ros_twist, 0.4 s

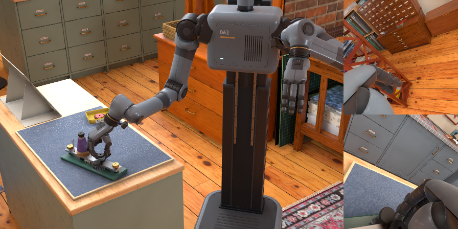R 476 -502 86, 0 1 -100, 48 -87 -1, 18, tips 16 28 124, 25 62 125, 6 63 125, -14 42 56. L 556 214 430, 0 1 -100, -100 1 0, 96, tips 17 13 122, 29 -106 123, 6 -107 125, -18 -107 121. Base. Camera 1977 251 1094, -85 -26 -45, -27 96 -3

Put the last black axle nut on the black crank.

right_twist: {linear: {x: 0.001, y: -0.002, z: -0.001}, angular: {x: 0.00, y: -0.01, z: -2.03}}
right_gripper: {position: 0.003}
right_thumb: {thumb_x: 0.000, thumb_y: 0.000, thumb_z: 0.000}
right_index: {index_x: 0.000, index_y: 0.000, index_z: 0.000}
right_middle: {middle_x: 0.000, middle_y: 0.000, middle_z: 0.000}
right_ring: {ring_x: 0.000, ring_y: 0.000, ring_z: 0.000}
left_twist: {linear: {x: -0.001, y: 0.000, z: -0.001}, angular: {x: 0.00, y: 0.00, z: 0.00}}
left_gripper: {position: 0.096}
left_thumb: {thumb_x: 0.000, thumb_y: 0.000, thumb_z: 0.000}
left_index: {index_x: 0.000, index_y: 0.000, index_z: 0.000}
left_middle: {middle_x: 0.000, middle_y: 0.000, middle_z: 0.000}
left_ring: {ring_x: 0.000, ring_y: 0.000, ring_z: 0.000}
cmd_vel: {linear: {x: 0.000, y: 0.000}, angular: {z: 0.000}}
